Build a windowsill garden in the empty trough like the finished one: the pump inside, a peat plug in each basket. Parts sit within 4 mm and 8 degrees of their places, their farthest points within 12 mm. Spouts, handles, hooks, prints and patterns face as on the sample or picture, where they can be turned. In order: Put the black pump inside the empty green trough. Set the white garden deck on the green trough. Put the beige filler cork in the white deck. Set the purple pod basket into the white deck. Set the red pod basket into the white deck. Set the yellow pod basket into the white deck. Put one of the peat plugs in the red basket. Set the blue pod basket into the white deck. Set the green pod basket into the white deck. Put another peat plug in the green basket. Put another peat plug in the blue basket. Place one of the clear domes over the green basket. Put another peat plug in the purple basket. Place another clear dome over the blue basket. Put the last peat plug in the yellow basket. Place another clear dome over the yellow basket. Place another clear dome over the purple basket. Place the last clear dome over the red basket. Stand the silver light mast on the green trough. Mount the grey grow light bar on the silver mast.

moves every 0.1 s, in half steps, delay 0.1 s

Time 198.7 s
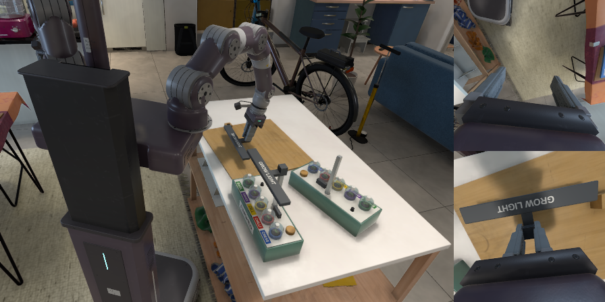C535 R534676533477597495477500597022e524560504 L337627551500600500402500521094e365527505

R513374485498564502500
R519378479500570502500
R526384469500572502500
R534392462500572502500
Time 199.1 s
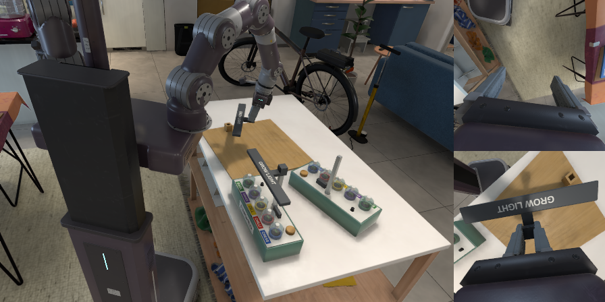C535 R537650529477597507526499597022e520539490 L337627551500600500402500521094e365527505

R542404454500574502500
R551414443498574502500
R559432433498574502500
R568450425498576500500
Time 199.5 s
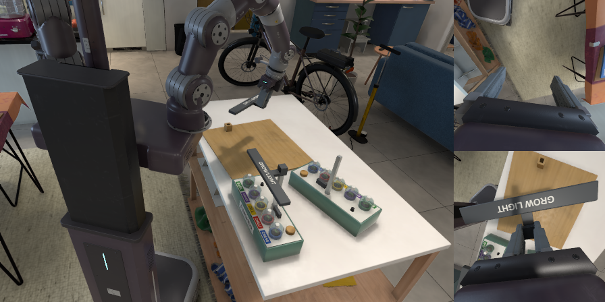C535 R548628517484597519576500565022e517527475 L337627551500600500402500521094e365527505

R572470418498574500500
R577482412500574500500
R577494410500576500500
R579500408498576500500
